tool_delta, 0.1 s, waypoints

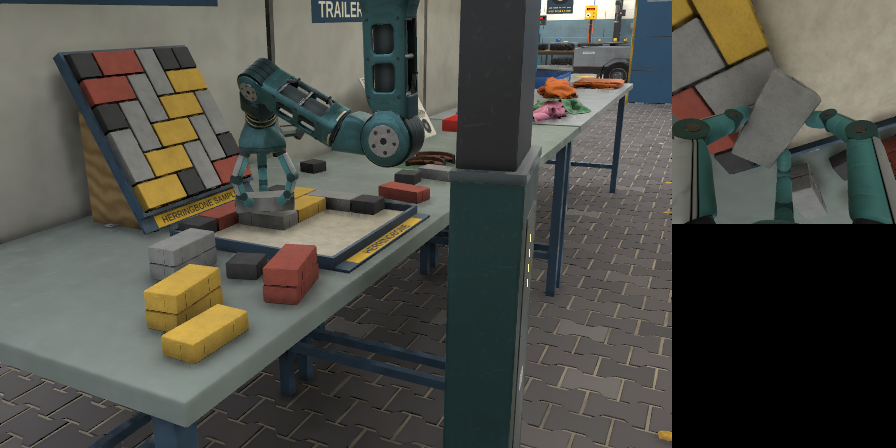R -149 328 1260, 0 100 -1, 15 0 -99, 65, tips 0 -51 152, 31 18 151, -31 18 151. Base. Camera 414, -1 29 96, 100 2 0

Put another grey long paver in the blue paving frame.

R527493499500501511485t500533492i488478492m511479493 B500500500
